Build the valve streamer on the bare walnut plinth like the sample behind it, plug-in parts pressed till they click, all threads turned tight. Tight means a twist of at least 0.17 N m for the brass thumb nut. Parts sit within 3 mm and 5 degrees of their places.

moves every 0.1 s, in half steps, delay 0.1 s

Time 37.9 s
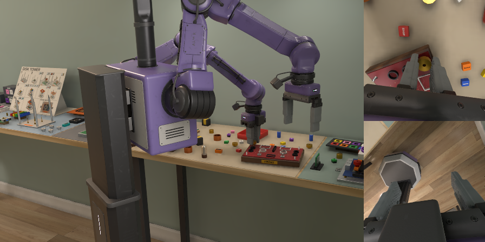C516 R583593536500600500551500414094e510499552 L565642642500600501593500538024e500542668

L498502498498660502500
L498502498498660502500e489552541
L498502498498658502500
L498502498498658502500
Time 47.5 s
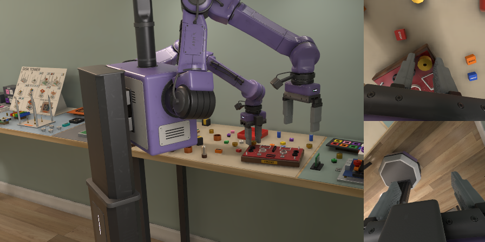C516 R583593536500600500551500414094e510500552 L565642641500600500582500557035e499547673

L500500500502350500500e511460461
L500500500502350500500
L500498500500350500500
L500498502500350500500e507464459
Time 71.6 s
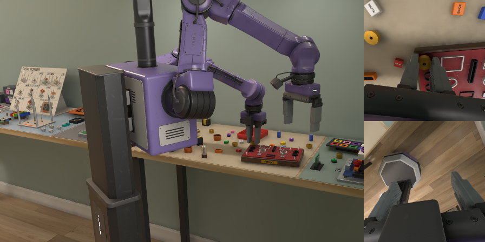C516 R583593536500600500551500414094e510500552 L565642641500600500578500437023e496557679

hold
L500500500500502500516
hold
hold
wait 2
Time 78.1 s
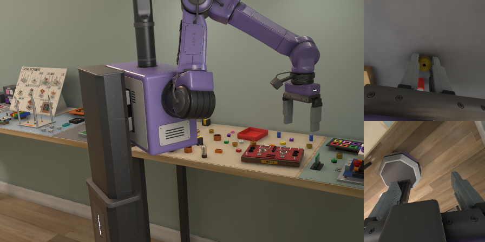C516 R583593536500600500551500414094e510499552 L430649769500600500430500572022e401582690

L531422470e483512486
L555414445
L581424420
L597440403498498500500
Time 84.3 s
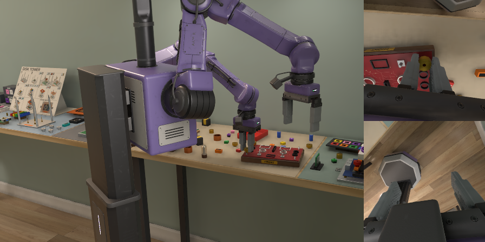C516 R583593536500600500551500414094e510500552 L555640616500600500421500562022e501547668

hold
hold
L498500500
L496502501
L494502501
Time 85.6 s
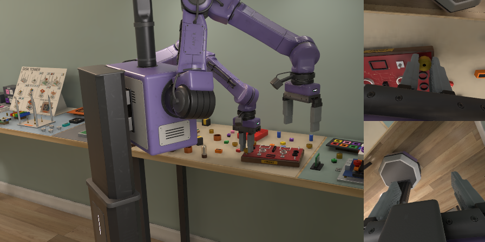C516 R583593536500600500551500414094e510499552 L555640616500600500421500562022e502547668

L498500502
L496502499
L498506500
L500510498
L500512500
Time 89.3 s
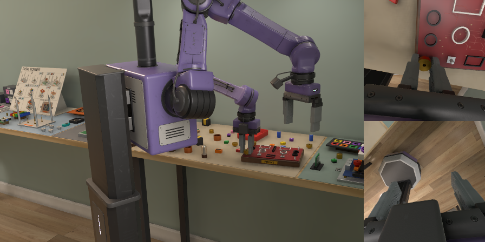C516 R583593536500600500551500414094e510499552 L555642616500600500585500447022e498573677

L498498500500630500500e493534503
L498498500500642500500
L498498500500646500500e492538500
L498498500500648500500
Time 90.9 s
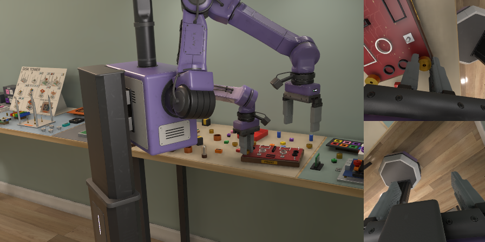C516 R583593536500600500551500414094e510499552 L555642616500600500418500443023e496586676

L500500500500374500500e503478505
L500500500500356500500
L500502502500352500500e505470503
L500500500500350500500
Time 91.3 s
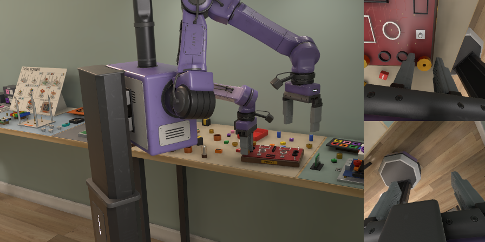C516 R583593536500600500551500414094e510499552 L555642616500600500464500407035e497582677

L498500500500348500500e506470501
L498498500500348500500
L500498500500348500500e506468499
L500500500500348500500
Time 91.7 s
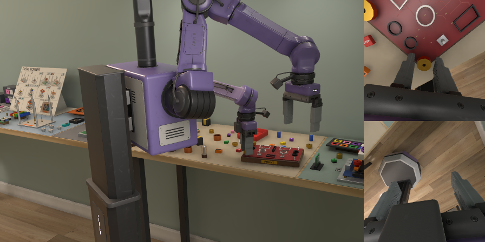C516 R583593536500600500551500414094e510499552 L555642616500600500541500409035e498576677

L500500500500348500500e507464497
L500500500500348500500
L500500500500348500500e505466497
L500500502500350500500
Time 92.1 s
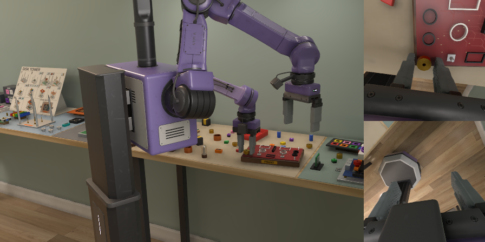C516 R583593536500600500551500414094e510499552 L555642616500600500593500464035e499571676

L500500500500350500500e505464497
L500500500500350500500
L500500500500348500500e506460491
L500498500500348500500
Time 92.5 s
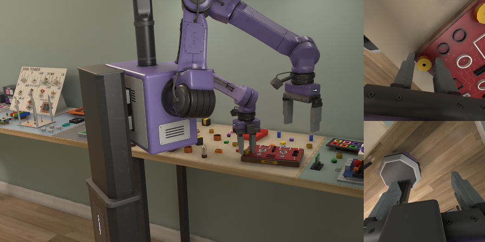C516 R583593536500600500551500414094e511499552 L555642616500600500591500540035e500565675

L500498500500348500500e505458489
L500498500500348500500
L498500500500348500500e503458486
L500500500500348500500
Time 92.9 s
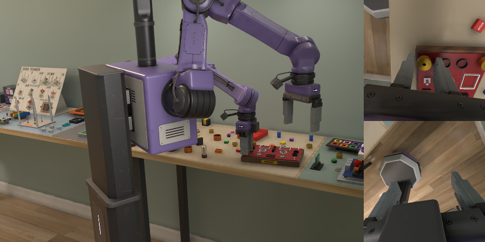C516 R583593536500600500551500414094e510499552 L555642616500600500536500593035e501558673

L500500502500348500500e504458482
L500498502500348500500
L500498500500348500500e503454478
L500500500500350500500
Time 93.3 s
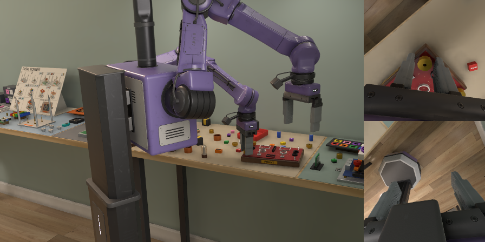C516 R583593536500600500551500414094e510499552 L555642616500600500459500591035e502551670

L500500500500350500500e502454472
L500500500500356500500
L500500500500392500500
hold
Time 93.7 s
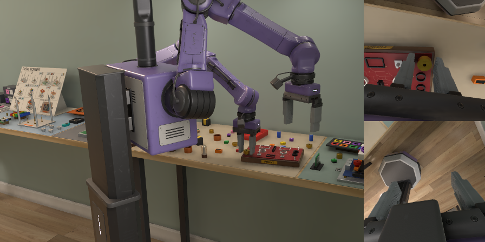C516 R583593536500600500551500414094e510499552 L555642616500600500407500537035e502544665

L500498502500472500500
hold
hold
L500500500
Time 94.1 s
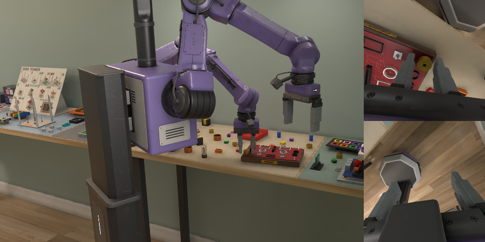C516 R583593536500600500551500414094e510499552 L555642616500600500402500518035e502543664

L500500500500508500465e501508504
L500500500500544500500e499520516
L500500500500586500500
L500500500500620500500e495542534
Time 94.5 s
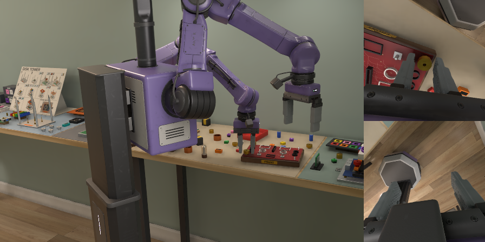C516 R583593536500600500551500414094e510499552 L555642616500600500406500533035e502544666

L500500500500640500500
L500500500500646500500e495552534
L500500500500648500500
L500500500500648500500e494550527
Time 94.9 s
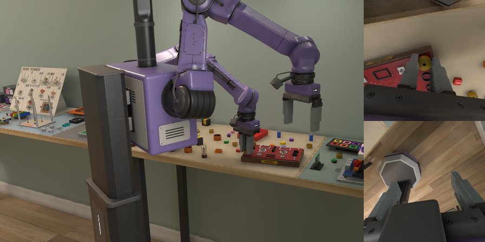C516 R583593536500600500551500414094e510499552 L555642616500600500452500588024e501551670

L500500500500650500500
L500500500500650500500e493550523
L500500500500650500500
L500500498500650500500e495546515
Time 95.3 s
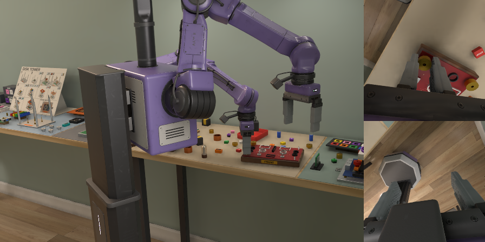C516 R583593536500600500551500414094e510499552 L555642616500600500527500596024e501558674

L500500500500650500500e492548517
L500500498500650500500
L500500500500646500500e495542511
L500500500500622500500
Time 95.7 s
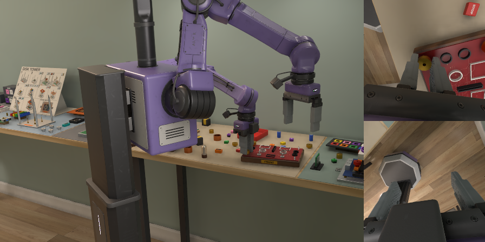C516 R583593536500600500551500414094e510499552 L555642616500600500587500550024e500565676

L500500500500592500500
L500500500500568500500e497518503
L500500500500556500500
L500500500500552500500
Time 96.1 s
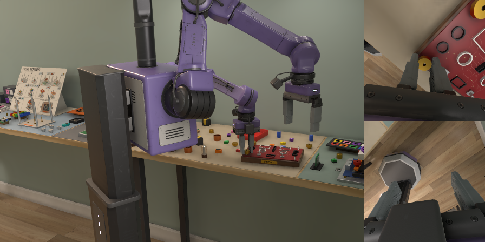C516 R583593536500600500551500414094e510500552 L554642616500600500600500508024e499568676

L500500500500556500500e498520502
L500500500500578500500
L500500498500606500500e495532503
L500500498500630500500
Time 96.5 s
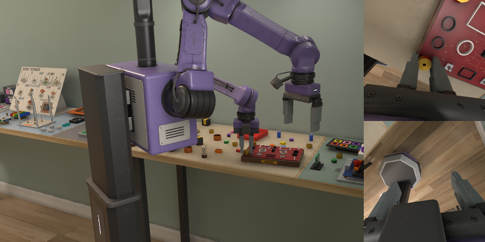C516 R583593536500600500551500414094e510499552 L554642616500600500596500471024e499571677

L500500498500642500500e493540503
L500500500500648500500
L500500500500650500500e491540502
L500500500500650500500
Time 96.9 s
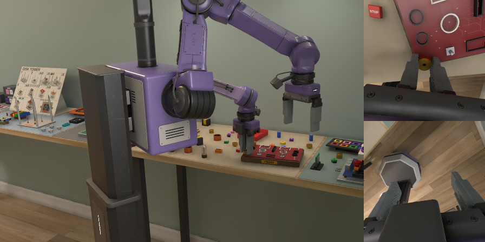C516 R583593536500600500551500414094e510499552 L554642616500600500551500414024e498576677

L500500500500650500500e495538497
L500500500500650500500e495538495
L500500500500650500500
L500500498500650500500e495536493
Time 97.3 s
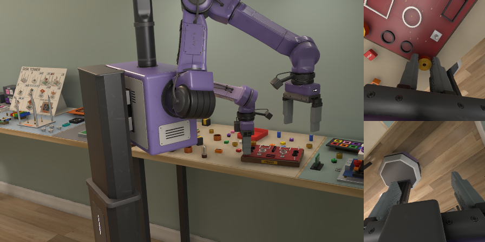C516 R583593536500600500551500414094e510499552 L554642616500600500476500403024e497582677

L500500498500642500500
L500498498500606500500
L500498498500564500500
hold
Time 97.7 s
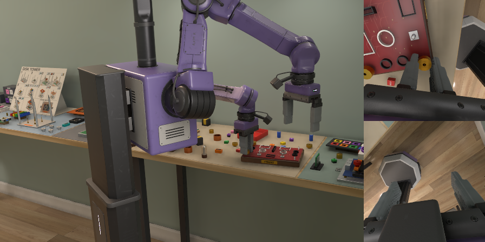C516 R583593536500600500551500414094e510499552 L554642616500600500424500435024e496585676

hold
hold
hold
L500498500500458500511e500500500
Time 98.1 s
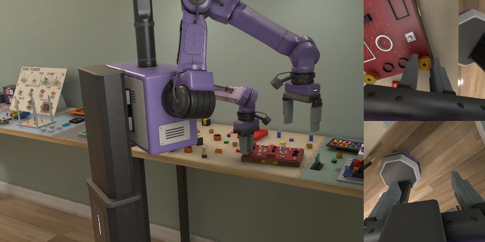C516 R583593536500600500551500414094e510499552 L554642616500600500421500438024e496586676

L500498500500414500500
L500498500500376500500e503478505
L500500500500358500500
L500502502500352500500e508468502
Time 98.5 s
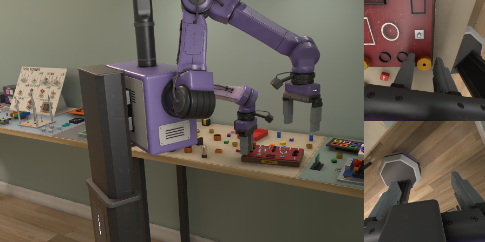C516 R583593536500600500551500414094e510499552 L555642616500600500460500408035e497583677

L500500500500350500500
L498500500500350500500e506470501
L500500500500350500500
L500500500500350500500e506468499
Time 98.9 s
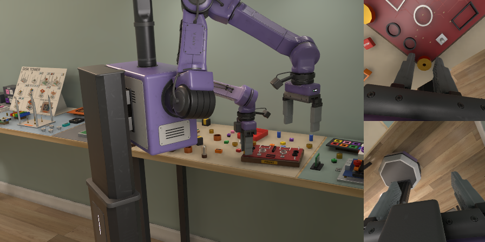C516 R583593536500600500551500414094e510499552 L555642616500600500536500407035e498578677

L500500500500350500500
L500500500500350500500e507466497
L500498500500350500500
L500500500500350500500e505468497
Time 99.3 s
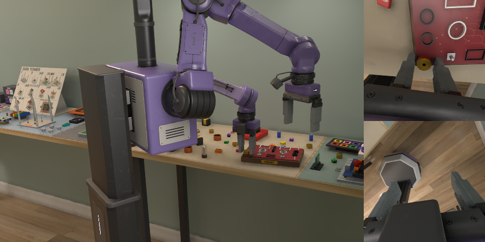C516 R583593536500600500551500414094e510499552 L555642616500600500591500459035e499572677

L500498502500350500500
L500500502500350500500e505466497
L500500500500350500500
L500500500500350500500e506462491
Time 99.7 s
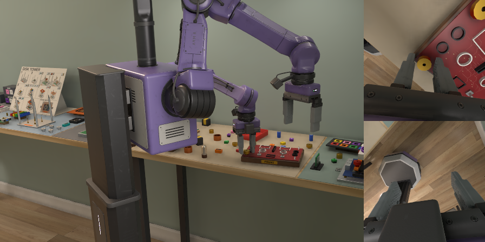C516 R583593536500600500551500414094e510499552 L555642616500600500594500535035e499567676

L500498500500350500500
L500500500498350500500e505456489
L500500500498350500500e505456487
L500500500498352500500
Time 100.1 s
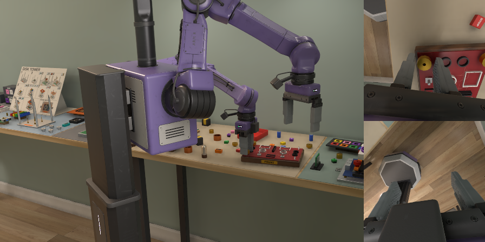C516 R583593536500600500551500414094e510499552 L555642616500600500542500591035e500560674

L498498500500352500500e506456481
L500498500500350500500
L500498500500350500500e505456479
L500500500500350500500
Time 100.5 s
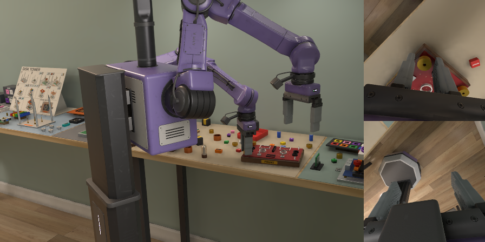C516 R583593536500600500551500414094e510499552 L555642616500600500467500594035e501553671

L500500502500350500500e504456474
L500500502498350500500
L500500502498358500500e502458472
L500498500500394500500
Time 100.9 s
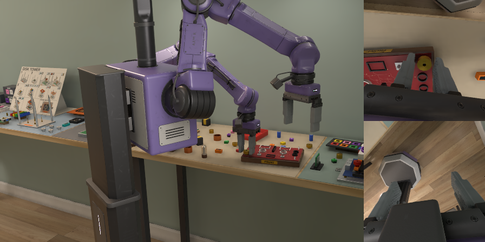C516 R583593536500600500551500414094e510499552 L555642616500600500410500545035e502546667

L500500500500436500500
hold
L500500500
hold
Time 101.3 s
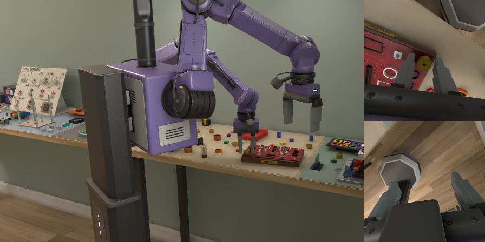C516 R583593536500600500551500414094e510499552 L555642616500600500402500518035e502543665

hold
L500500500500544500465e499518514
L500500500500586500500
L500500500500626500500e497544532
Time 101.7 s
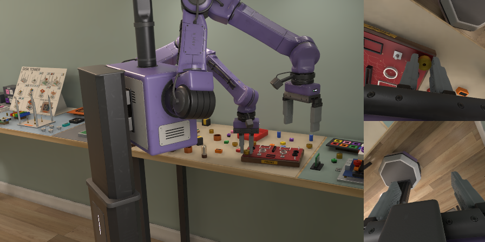C516 R583593536500600500551500414094e510499552 L555642616500600500405500532023e502545666

L500500500500642500500
L500500500500648500500e495550532
L500500500500650500500e496552528
L500500500500650500500
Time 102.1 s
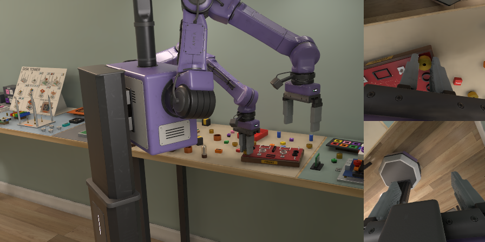C516 R583593536500600500551500414094e510499552 L555642616500600500452500588023e501552671

L500500500500650500500e495552523
L500500500500650500500
L500500500500650500500e494550519
L500500500500650500500
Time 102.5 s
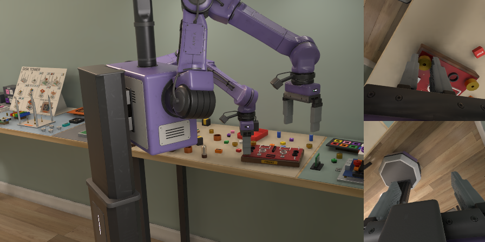C516 R583593536500600500551500414094e510499552 L555642616500600500528500596023e501559674

L500500500500650500500e495550513
L500500500500650500500
L500500500500650500500e494544509
L500500500500650500500e492544510
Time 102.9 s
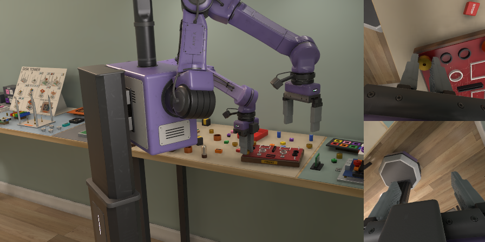C516 R583593536500600500551500414094e510499552 L555642616500600500587500549023e500565676

L500500500500650500500
L500500500500650500500e492542507
L500500500500650500500
L500500498500650500500e496542501
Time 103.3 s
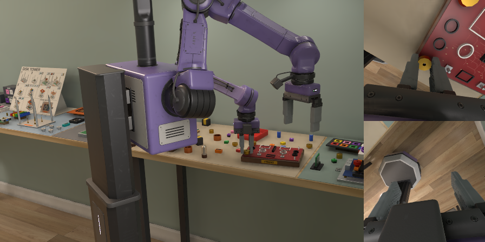C516 R583593536500600500551500414094e510499552 L555642616500600500597500474023e499571677

L500500498500650500500
L500500498500652500500e494542501
L500500500500652500500
L500500500500652500500e492540500
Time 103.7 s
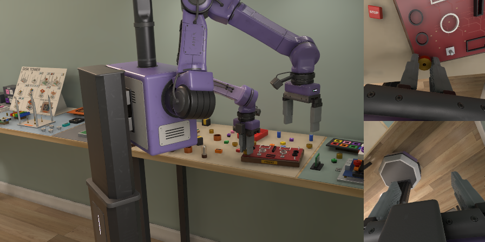C516 R583593536500600500551500414094e510500552 L555642616500600500550500413023e498577677

L500500500500650500500
L500500500500650500500e492538498
L500500500500650500500
L500498500500650500500e493538494
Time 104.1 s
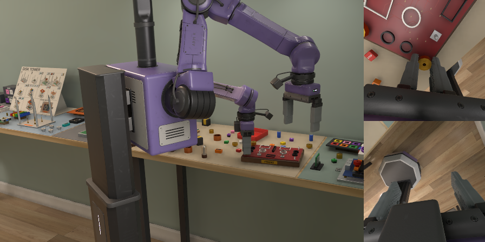C516 R583593536500600500551500414094e510500552 L555642616500600500475500403023e497582677

L500498498500644500500
L500498498500608500500
hold
hold
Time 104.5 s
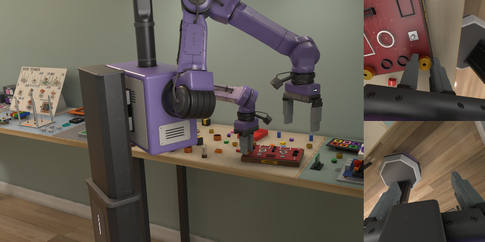C516 R583593536500600500551500414094e510499552 L555642616500600500423500436023e496586676

hold
hold
hold
L500498500500458500512e500496502
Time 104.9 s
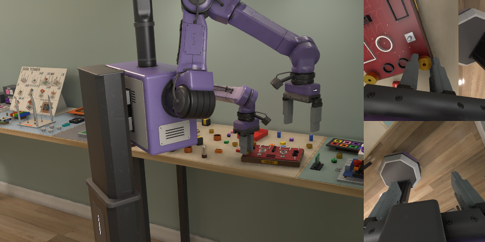C516 R583593536500600500551500414094e510499552 L555642616500600500420500439023e496586676

L500498500500414500500
L500500500500376500500e503474507
L500502500500358500500e505470505
L500500502500352500500
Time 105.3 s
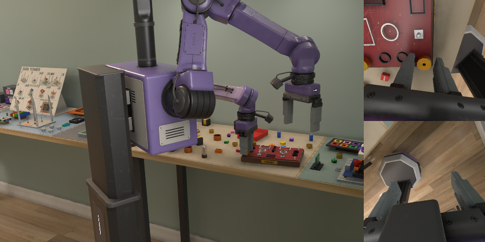C516 R583593536500600500551500414094e510499552 L555642616500600500459500409035e497583676

L500500500500350500500e505468503
L498500500500350500500
L498500500500350500500e506468501
L500500500500350500500
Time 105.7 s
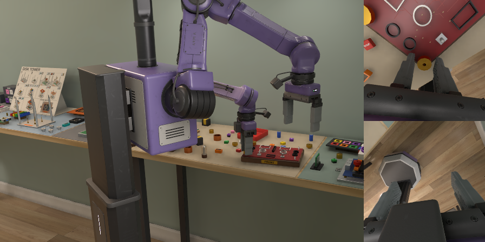C516 R583593536500600500551500414094e510499552 L555642616500600500535500406035e498578677

L500500500500350500500e504470501
L500498500500350500500
L500498500500350500500e504466499
L500500500500350500500
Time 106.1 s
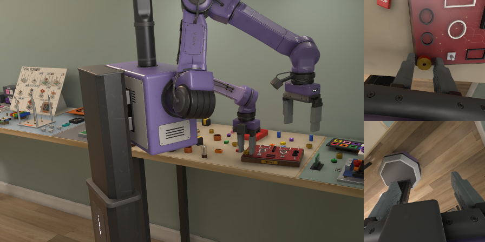C516 R583593536500600500551500414094e510499552 L554642616500600500591500458035e499573677

L500500500500350500500e505462497
L500500500500350500500
L500498500500350500500e506462493
L500498500500350500500
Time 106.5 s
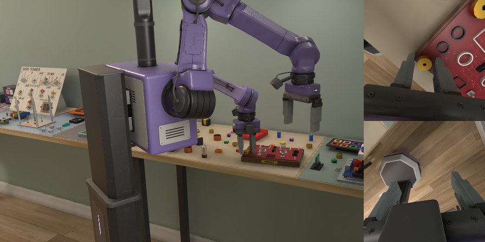C516 R583593536500600500551500414094e510499552 L555642616500600500597500524035e499568676

L500498500500350500500e506462489
L500500500500350500500
L500500502500350500500e505462489
L500500502500350500500
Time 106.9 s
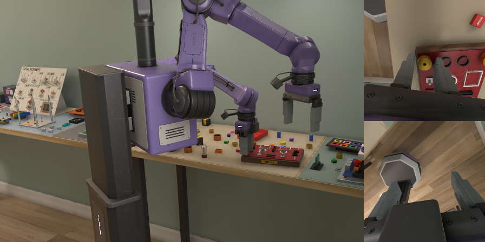C516 R583593536500600500551500414094e510499552 L555642616500600500544500590035e501560674

L500500500500350500500e503460486
L500500500500350500500
L500500500500350500500e505456479
L500498500500350500500
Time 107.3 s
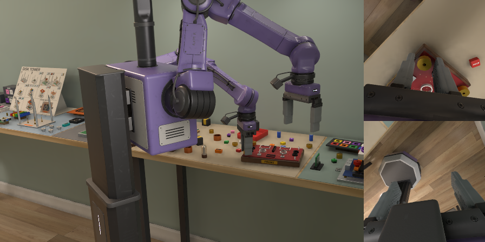C516 R583593536500600500551500414094e510499552 L555642616500600500468500595035e501554671

L500498500500350500500e503454476
L500498500500350500500
L500500500500356500500e502456472
L500500500500392498500
